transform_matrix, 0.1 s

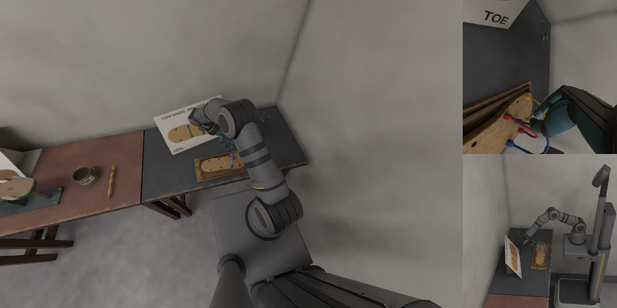R 415 47 96, -64 -12 -76, 23 -97 -4, 0, tips 13 31 103, 14 48 104, 5 36 61. Base. Camera 5 143 741, 49 -12 -86, -24 -97 0
matrix: 0.735 0.227 -0.639 0.415 0.199 -0.973 -0.117 0.047 -0.648 -0.041 -0.760 0.096; gripper: 0.000; thumb: 0.013 0.031 0.103; index: 0.014 0.048 0.104; middle: 0.005 0.036 0.061
base: 0.000 0.000 0.000

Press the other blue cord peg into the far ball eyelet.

matrix: 0.768 0.029 -0.640 0.413 0.021 -1.000 -0.020 0.043 -0.640 0.001 -0.768 0.092; gripper: 0.007; thumb: 0.013 0.025 0.104; index: 0.013 0.054 0.105; middle: 0.005 0.037 0.062
